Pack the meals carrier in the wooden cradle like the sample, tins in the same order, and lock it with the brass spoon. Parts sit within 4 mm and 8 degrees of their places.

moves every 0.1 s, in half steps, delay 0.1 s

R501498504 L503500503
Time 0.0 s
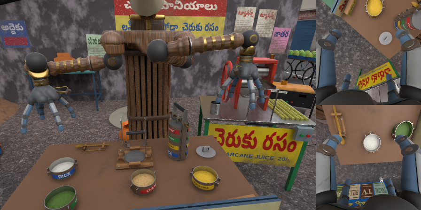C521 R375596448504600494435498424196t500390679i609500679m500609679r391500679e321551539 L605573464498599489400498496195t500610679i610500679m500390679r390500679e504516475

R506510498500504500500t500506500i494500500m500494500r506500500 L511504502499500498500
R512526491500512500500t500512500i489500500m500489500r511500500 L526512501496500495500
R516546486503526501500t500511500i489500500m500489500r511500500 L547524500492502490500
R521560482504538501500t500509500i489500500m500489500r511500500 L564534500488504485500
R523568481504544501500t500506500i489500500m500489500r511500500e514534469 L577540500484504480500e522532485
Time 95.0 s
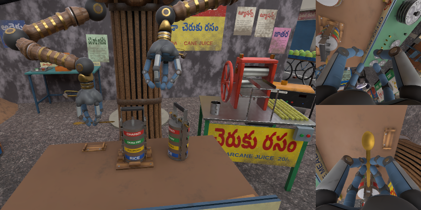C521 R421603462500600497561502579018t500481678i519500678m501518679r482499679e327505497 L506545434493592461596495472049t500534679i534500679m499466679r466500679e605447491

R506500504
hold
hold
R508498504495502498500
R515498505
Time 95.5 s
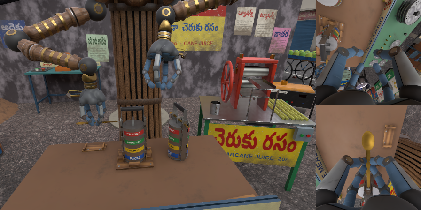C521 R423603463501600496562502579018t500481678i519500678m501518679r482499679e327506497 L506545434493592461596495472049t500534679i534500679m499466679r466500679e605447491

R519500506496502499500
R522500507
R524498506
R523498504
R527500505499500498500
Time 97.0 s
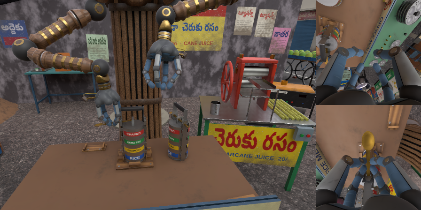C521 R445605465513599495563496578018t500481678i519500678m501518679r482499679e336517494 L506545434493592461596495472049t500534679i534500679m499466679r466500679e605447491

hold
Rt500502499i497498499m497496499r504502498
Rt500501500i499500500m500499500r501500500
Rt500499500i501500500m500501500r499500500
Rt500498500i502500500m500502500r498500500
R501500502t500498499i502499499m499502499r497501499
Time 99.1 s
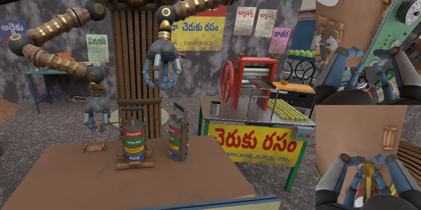C521 R424611463489599499561508579031t500474679i525500679m500525679r475500679e336510489 L506545434493592461596495472049t500534679i534500679m499466679r466500679e605447491

R503474501498500518500
R509472501498500518500
R516476503497498516500
R526484508500498511500
R538492510500500506500
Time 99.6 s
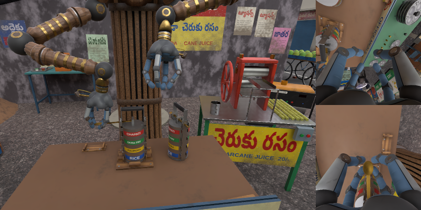C521 R427605463476597497559517579031t500474679i525500679m500525679r475500679e345508480 L507545434493592461596495472049t500534679i534500679m499466679r466500679e605447491

R543496508 L499498504
R543498508
R539498509
R530498506
R514498503
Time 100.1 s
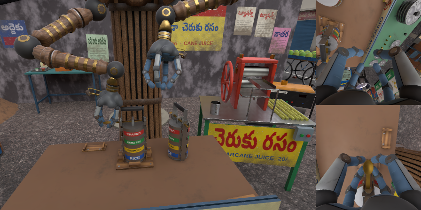C521 R437605464474597497559518579031t500474679i525500679m500525679r474500679e355512474 L507545434493592461596495472049t500534679i534500679m499466679r466500679e605447491

hold
hold
hold
hold
hold
R502500499
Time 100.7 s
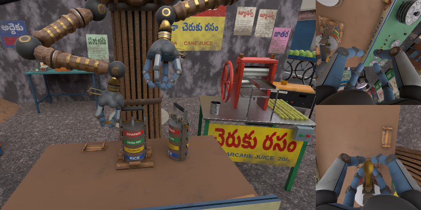C521 R438605464475597497559518579031t500474679i525500679m500525679r474500679e355512474 L506545434493592461596495472049t500534679i534500679m499466679r466500679e605447491

R506500500
R510498503
R510498505
R510498503
hold
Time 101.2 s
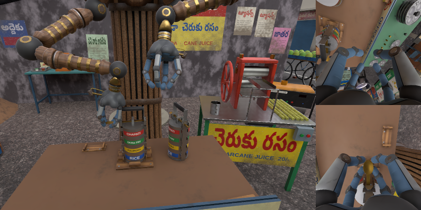C521 R440605464475597497559518579031t500474679i525500679m500525679r475500679e357513473 L507545434493592461596495472049t500534679i534500679m499466679r466500679e605447491

R501500504
hold
hold
hold
hold
R488502502500500494500
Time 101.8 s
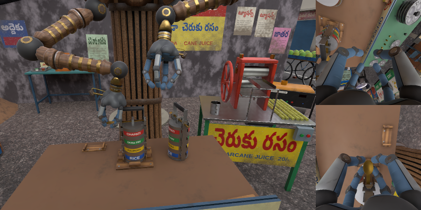C521 R440605464475597497559518579031t500474679i525500679m500525679r475500679e357513473 L507545434493592461596495472049t500534679i534500679m499466679r466500679e605447491

R473504501502502487500
R459504498502502482500
R452500496503500478500
R459490498502500476500
R472482500502500476500
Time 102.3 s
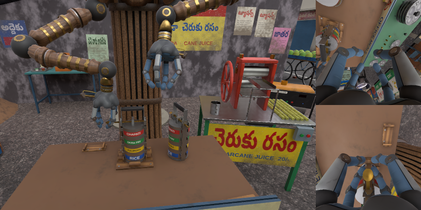C521 R432606464489599499562508578031t500474679i525500679m500525679r475500679e338510487 L506545434493592461596495471049t500534679i534500679m499466679r466500679e605447491

R496486501503500480500
R516494503503500486500
R527498503501500491500
R530500506501500491500
R528500507501500491500
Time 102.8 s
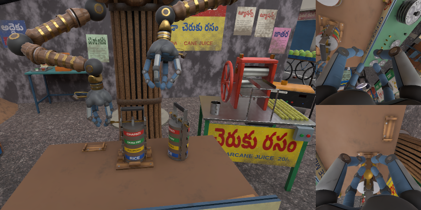C521 R434604464505600501562497579031t500474679i525500679m500525679r475499679e333511493 L506545434493592461596495472049t500534679i534500679m499466679r466500679e605447491

R524500506500500494500
R515500505
R506498504499500498500
R487492500501500496500
R470484498498500494500
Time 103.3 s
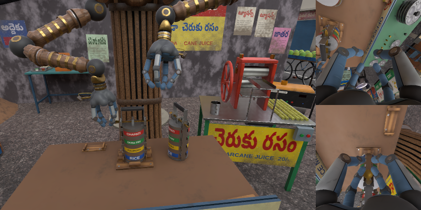C521 R438604464509600501561494579031t500474679i525500679m500525679r475499679e333512494 L506545434493592461596495471049t500534679i534500679m499466679r466500679e605447491

R456468497491500499500
R451452499482502504500
R451444501477502508500e465466526
R455444499476502511500e470468522
R463454498480500509500e480472514
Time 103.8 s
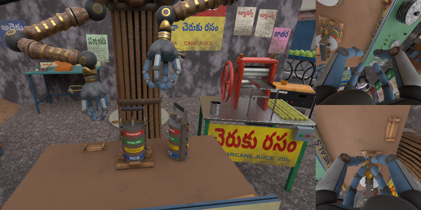C521 R425592463507599487562506578031t500474679i525500679m500525679r475499679e322503503 L506545434493592461596495471049t500534679i534500679m499466679r466500679e605447491

R477468500486500507500
R489484500
hold
hold
hold
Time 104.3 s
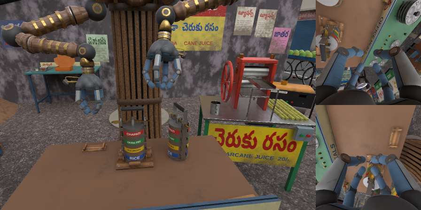C521 R420587462502598478562515577031t500474679i525500679m500525679r475499679e320500504 L506545434493592461596495472049t500534679i534500679m499466679r466500679e605447491

hold
hold
R499498504
hold
R501498504
hold
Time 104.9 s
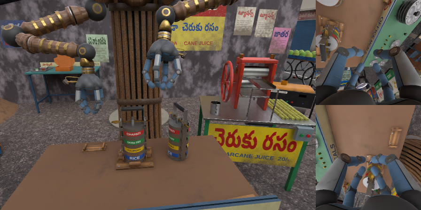C521 R420587462502598479562515577031t500474679i525500679m500525679r475499679e320500504 L506545434493592461596495472049t500534679i534500679m499466679r466500679e605447491

hold
hold
hold
hold
hold
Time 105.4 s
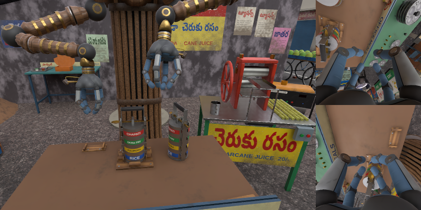C521 R420587462502598479562515577031t500474679i525500679m500525679r475499679e320500504 L506545434493592461596495472049t500534679i534500679m499466679r466500679e605447491

hold
hold
hold
hold
hold
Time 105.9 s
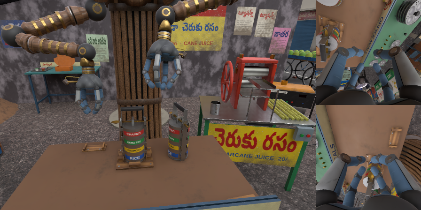C521 R420587462502598479562515577031t500474679i525500679m500525679r475499679e320500504 L506545434493592461596495472049t500534679i534500679m499466679r466500679e605447491

done
